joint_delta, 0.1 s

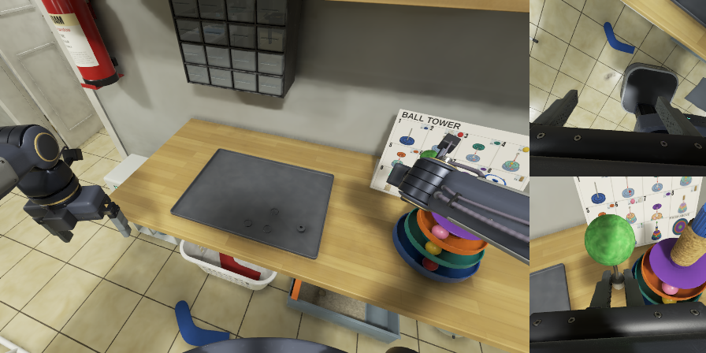R joints -32 -5 -29 121 -81 44 84, 452 -363 268, 62 -45 -64, -59 -81 0, 16. L joints 7 -6 -4 105 -20 77 -3, 327 353 250, 0 0 -100, 9 -100 0, 110. Torso joints 495. Base. Head 0 45. Camera 53 0 691, 71 0 -71, 0 -100 0

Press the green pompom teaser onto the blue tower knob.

R500460473440555531394484 L500500500500500500500500 B500500500 E501500
